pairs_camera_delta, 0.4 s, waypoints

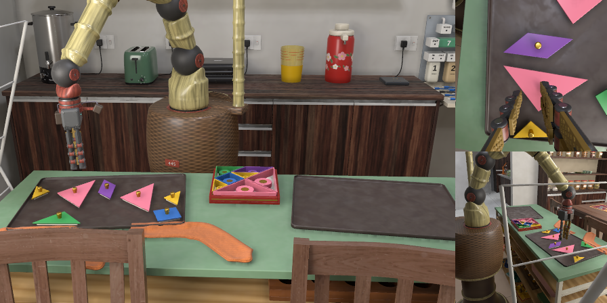R -470 29 1498, 2 93 36, 22 35 -91, 30. Base. Camera 675, 0 -93 -36

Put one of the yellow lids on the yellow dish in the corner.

position x=-126 y=+31 z=-11 rotation rx=-0.1 ry=-0.3 rz=+0.5 | base forward=+0 left=+0 turn_left=+0.0
